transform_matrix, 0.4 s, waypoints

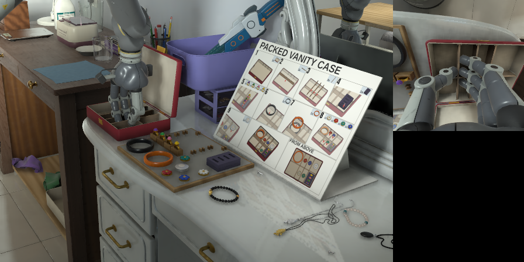R 551 360 39, -1 10 -99, -12 99 10, 1, tips 0 -13 176, 30 10 178, 0 11 178, -30 11 178. Camera 101 -1038 613, 39 83 -39, 91 -42 2
matrix: -0.993 -0.119 -0.011 0.551 -0.120 0.988 0.102 0.360 -0.001 0.102 -0.995 0.039; gripper: 0.001; thumb: 0.000 -0.013 0.176; index: 0.030 0.010 0.178; middle: 0.000 0.011 0.178; ring: -0.030 0.011 0.178

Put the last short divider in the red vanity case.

matrix: -0.993 -0.119 -0.010 0.551 -0.120 0.988 0.101 0.360 -0.002 0.102 -0.995 0.039; gripper: 0.013; thumb: 0.000 -0.020 0.176; index: 0.030 0.018 0.178; middle: 0.000 0.018 0.178; ring: -0.030 0.019 0.178
